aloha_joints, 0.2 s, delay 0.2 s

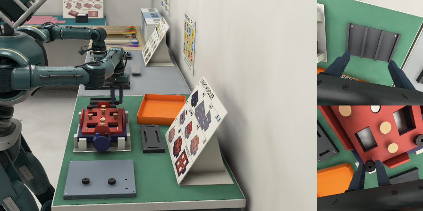R joints 85 -14 -87 64 84 -92 1, 428 155 99, 0 0 -100, -97 23 0, 24. L joints 84 87 -79 121 91 -93 33, 349 386 138, 1 0 -100, 2 100 0, 86. Torso joints 427. Base. Camera 427 -1732 763, 9 94 -34, 100 -9 2
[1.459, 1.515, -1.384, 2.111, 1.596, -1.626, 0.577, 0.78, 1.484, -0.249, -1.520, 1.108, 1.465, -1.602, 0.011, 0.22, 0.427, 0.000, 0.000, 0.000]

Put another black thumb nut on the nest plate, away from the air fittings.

[1.459, 1.515, -1.384, 2.111, 1.597, -1.625, 0.577, 0.78, 1.481, -0.249, -1.522, 1.108, 1.463, -1.598, 0.001, 0.00, 0.427, 0.000, 0.000, 0.000]
